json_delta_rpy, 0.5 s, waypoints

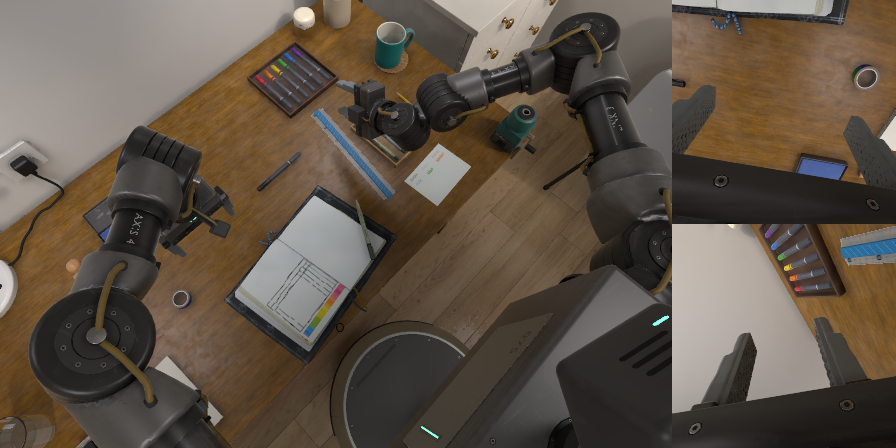R 663 -314 172, 89 -7 -46, -42 30 -86, 51. L 624 108 192, 0 0 -100, 0 100 0, 110. Camera 261 107 929, 24 -24 -94, -70 -71 0

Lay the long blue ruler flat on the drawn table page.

{"right": {"position": {"x": -4.2, "y": 1.5, "z": -16.0}, "rotation": {"roll": -24.4, "pitch": 19.6, "yaw": 24.0}}, "left": {"position": {"x": 0.0, "y": 0.2, "z": 0.1}}}
